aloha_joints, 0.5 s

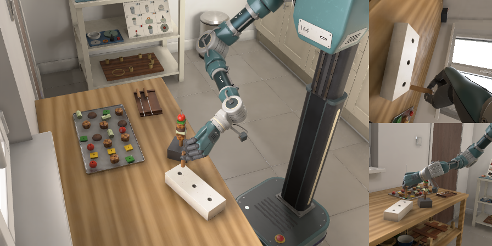R joints 38 27 -79 96 -20 -68 21, 570 -46 897, 58 -57 -59, 70 72 0, 2, tips 16 36 124, 16 59 126, 7 45 62, -10 43 56, -22 42 51. Torso joints 828. Base. Camera 1153 732 1820, -46 -62 -63, -81 59 2
[0.671, 0.469, -1.370, 1.675, -0.346, -1.183, 0.371, 0.02, 0.016, 0.036, 0.124, 0.016, 0.059, 0.126, 0.007, 0.045, 0.062, -0.010, 0.043, 0.056, -0.022, 0.042, 0.051, 0.828, 0.000, 0.000, 0.000]

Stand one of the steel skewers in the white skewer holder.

[0.664, 0.459, -1.374, 1.657, -0.367, -1.182, 0.382, 0.00, 0.017, 0.044, 0.122, 0.017, 0.050, 0.123, 0.007, 0.045, 0.062, -0.010, 0.043, 0.056, -0.021, 0.041, 0.051, 0.828, 0.000, 0.000, 0.000]
